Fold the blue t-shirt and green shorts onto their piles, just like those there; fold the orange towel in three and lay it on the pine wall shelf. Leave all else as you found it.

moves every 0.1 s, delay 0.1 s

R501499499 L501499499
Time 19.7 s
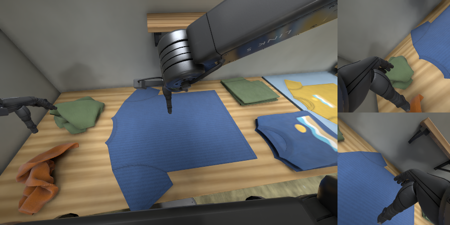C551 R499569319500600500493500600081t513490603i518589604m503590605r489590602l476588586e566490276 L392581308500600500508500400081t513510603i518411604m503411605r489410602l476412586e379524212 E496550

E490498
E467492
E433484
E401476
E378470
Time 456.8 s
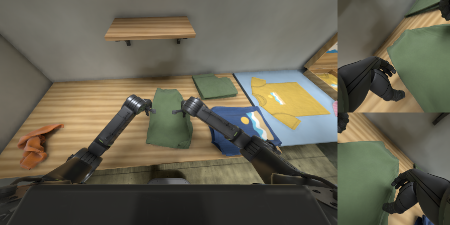C556 R522643347500600500497500600046t513510605i517568605m503569605r489569602l477571592e583609278 L469643349500600500487500401046t513490605i518432605m503431605r490431602l477429592e421617268 E500555

B501510487
hold
hold
hold
hold
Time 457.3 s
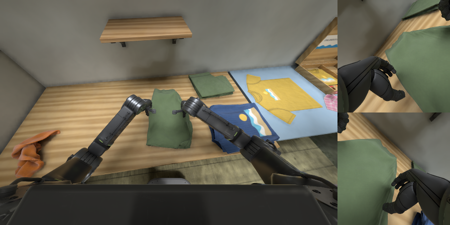C556 R522643347500600500497500600046t513510605i517568605m503569605r489569602l477571592e583609278 L469643349500600500487500401046t513490605i518432605m503431605r490431602l477429592e421617268 E500555

hold
hold
hold
hold
R500500499 L501500499
R501505499 L502505499
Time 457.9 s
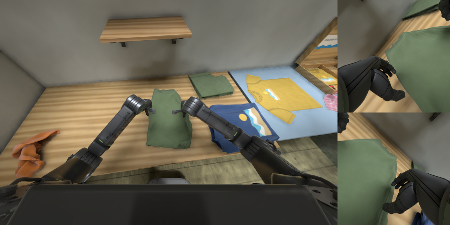C556 R521643347500600500497500600046t513510605i517568605m503569605r489569602l477571592e583609278 L469643349500600500487500401046t513490605i518432605m503431605r490431602l477429592e420617268 E500555

R501511498500501500500 L503510499
R502516497500502500500 L505516498500499500500
R502520497500503500500 L505520498
R503523497500503500500 L505523498500498500500
R502524498500503500500 L504524498
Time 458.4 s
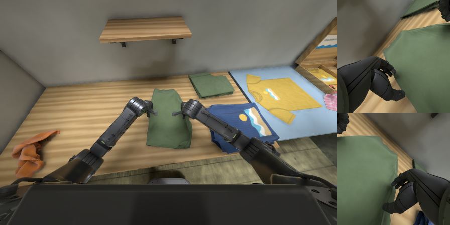C556 R522648346500600500499500600046t513510605i517568605m503569605r489569602l477571592e582610276 L471648349500600500488500401046t513490605i518432605m503431605r490431602l477429592e422618267 E500555

R501524498 L503524499
R500523498 L501523499
R500521499 L500521499
R500517499 L499518499
R501512499 L500512499
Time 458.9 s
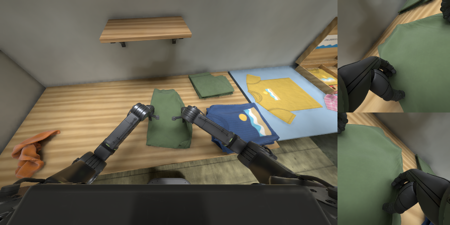C556 R522658346500600500501500600046t513510605i517568605m503569605r489569602l477571592e580613273 L472658349500600500489500401046t513490605i518432605m503431605r490431602l477429592e424620265 E500555

hold
Lm500500501
Lm500500501
Ri501500500
Li500499501
Rt500506500i500495500m500495500r500495500l500496500 Lt500495500i500505501m500505501r500505500l500505500
Li500505500m500505500
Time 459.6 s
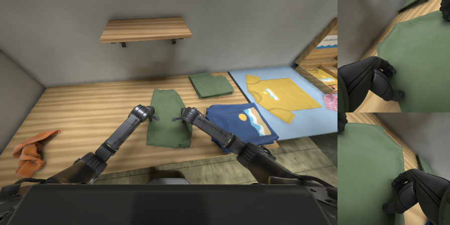C556 R522660347500600500501500600046t513510604i518568605m503569605r489569602l477571592e580614274 L472660350500600501489501401046t513490605i518432605m503431605r490431602l477429592e425620266 E500555

Rt500505500i500495500r500495500l500496500 Li500505500r500505500l500505500
Rt500505500i500495500m500496500r500495500l500496500 Lt500495500i500506500m500505500r500505500l500505500
Ri500495500m500496500r500495500l500496500 Lm500505500r500505500l500505500
Rt500501500i500495500m500496500r500495500l500496500 Li500506500r500505500l500505500
Ri500495500m500496501r500495500l500496500 Lt500495500i500507500m500505500r500504500l500505500
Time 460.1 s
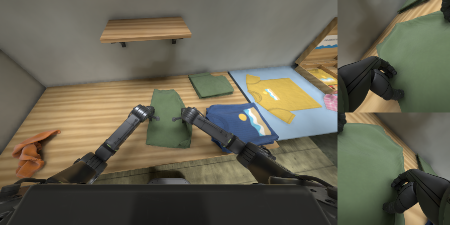C556 R522660347500600500501500600041t513511605i518564605m503565605r490561602l477564592e580614274 L472660350500600501489501401038t512487605i518436606m503436605r490439602l477437592e425620266 E500555

Ri500495500m500496501r500495500l500496500 Lt500494499i500507499m500505500r500504500l500505500
Rt500501500i500495500m500495500r500495500l500495500 Li500508499m500505500r500504500l500505500
Ri500494500m500495500r500494500l500495500 Lt500494500i500508500m500505500r500504500l500505500
Ri500494500m500495500r500494500l500495500 Lt500495500i500506500m500505500r500504500l500505500
Ri500494500m500495500r500494500l500494500 Lt500494500i500501499m500505500r500504500l500505500
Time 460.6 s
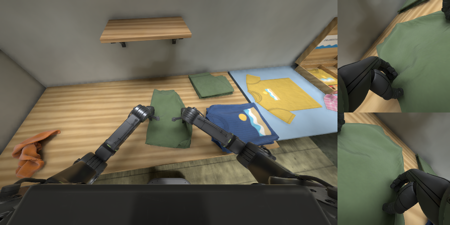C556 R522660347500600501501499600038t513510605i518560606m503560605r489553602l476558592e580614274 L472660350500600501489501401030t512484604i518442606m503441605r490446602l477445592e425620265 E500555

Ri500493500m500495500r500494500l500494500 L499505498t500493500i500500499m500506500r500504500l500505500
Ri500493499m500495500r500494500l501494500 Lt500493500r500504500l500505500
Ri500497499m500494500r500494500l501494500 Lt500496499m500501500r500500501l500502500
Rm500494500r500494499l500494500 Lt501486497i500507499m501504499r500499500l500498500
R500505498m500494500r500494499l500494500 Lt502476492i500512497m501507497r500499500
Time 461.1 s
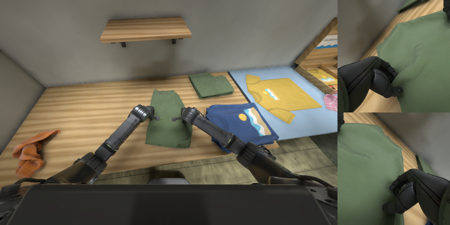C556 R522660347500600501501499600033t513510605i518555606m503555605r489545603l477549592e580614274 L472660350500600501489501401025t512481605i518443605m503445606r490451602l477452592e424620266 E500555

Rt500509499i500497499m500498499r500504500l500501500 Lt503471489i499515495m501509497r500501500
Rt501520497i500492498m500496498r500507500l500505500
Rt502529493i500487496m501494497r500506500l500505500 Lt502481492i499509497l500501500
Rt502529492i499486496m501493498r500502500l500502500 Li500510497m500505499r500501500
Ri499489496m500493498r500498500l500498500 Lr500502500
